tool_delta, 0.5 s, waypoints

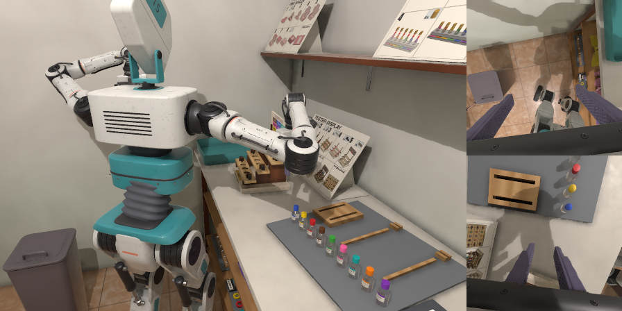R 220 447 994, 3 100 -2, -92 2 -39, 40. L -457 291 1343, 0 100 0, 97 0 22, 128. Base. Camera 1407, 0 36 93, 100 1 0

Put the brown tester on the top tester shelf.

R550451533499526489500 L500501501500500499500 B500500500
